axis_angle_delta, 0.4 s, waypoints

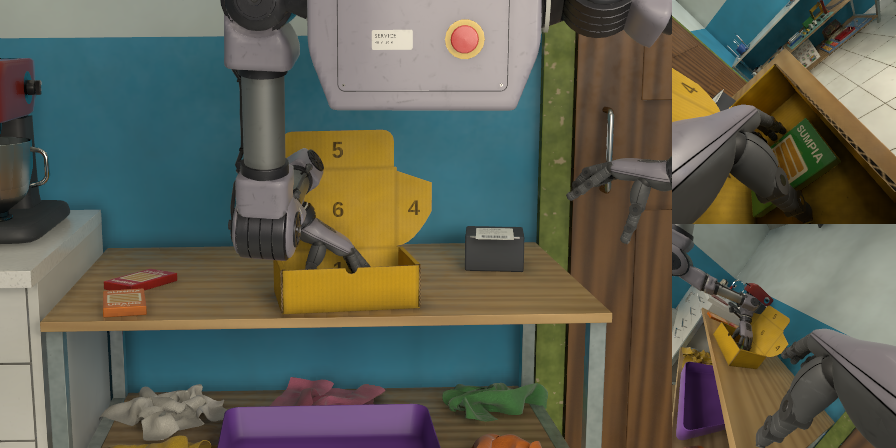R 371 -271 1007, 28 50 -82, 41 71 57, 96, tips 15 -10 123, 26 103 125, 5 104 125, -16 104 122, -39 99 105. L 461 192 840, 7 2 -100, -29 96 0, 96, tips 15 10 124, 26 -103 125, 5 -103 125, -16 -103 122, -39 -98 105. Base. Camera -1363 -77 1309, 97 14 -18, 14 -99 -1

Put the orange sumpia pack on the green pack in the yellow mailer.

right thumb: 0.0 0.0 0.0; index: 0.0 0.2 0.0; middle: 0.0 0.0 0.0; ring: 0.0 0.0 0.0; little: -0.1 0.2 -0.1
left position: -1.8 3.6 8.0; thumb: 0.0 -0.1 0.1; index: 0.0 0.0 0.0; middle: 0.0 0.1 0.0; ring: 0.0 0.1 0.0; little: 0.0 -0.1 0.0
base: 0.0 0.0 0.0
